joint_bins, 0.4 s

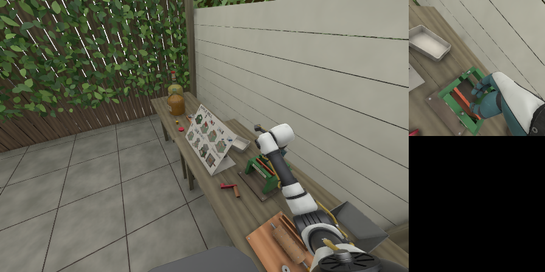R joints 17 35 100 13 -101 59, 452 -468 957, -7 17 -98, 49 -85 -18, 18, tips 15 30 125, 24 63 126, 6 63 125, -10 40 66, -21 39 59. Torso joints 399. Base. Head -15 40. Camera 79 -27 1511, 74 -20 -65, -26 -97 0

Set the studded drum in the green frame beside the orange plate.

119 158 133 184 152 91 48 128 128 128 128 128 128 128 128 128 128 128 128 128 128 128 128 128 128 128 128 128
